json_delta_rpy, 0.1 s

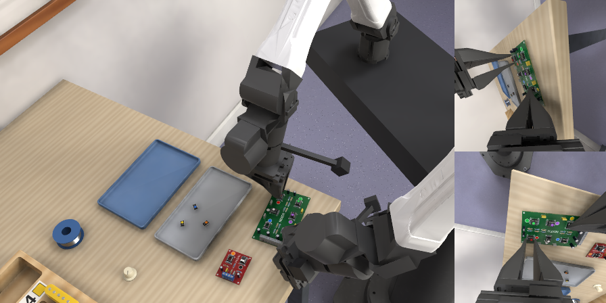R 402 -83 22, 11 -12 -99, 74 67 0, 15. L 425 -5 16, 41 -69 -59, -22 55 -80, 0. Camera 636 405 771, -19 -63 -76, -92 39 -10

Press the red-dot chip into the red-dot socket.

{"right": {"position": {"x": 2.3, "y": 0.3, "z": 4.3}, "rotation": {"roll": -0.2, "pitch": -0.2, "yaw": 0.6}, "grip": 0.26}, "left": {"position": {"x": 0.6, "y": -0.3, "z": 1.1}}}
